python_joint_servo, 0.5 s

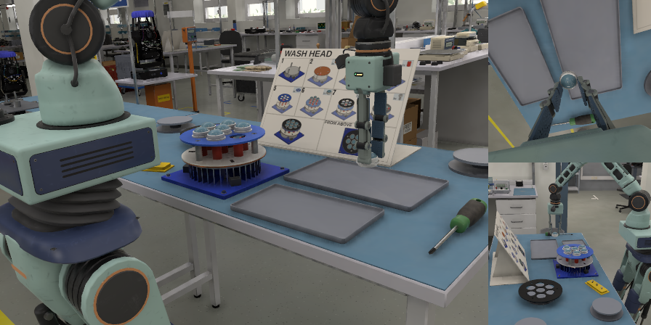R joints 31 40 -2 98 2 42 -123, 470 -280 104, 1 -1 -100, 100 0 1, 37. Torso joints 439. Base. Camera -334 -738 371, 67 68 -30, 70 -71 -6
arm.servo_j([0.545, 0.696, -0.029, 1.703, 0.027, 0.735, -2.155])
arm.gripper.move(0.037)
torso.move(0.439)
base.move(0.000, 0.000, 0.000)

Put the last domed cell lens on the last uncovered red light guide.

arm.servo_j([0.363, 0.462, -0.046, 1.951, 0.033, 0.731, -1.997])
arm.gripper.move(0.030)
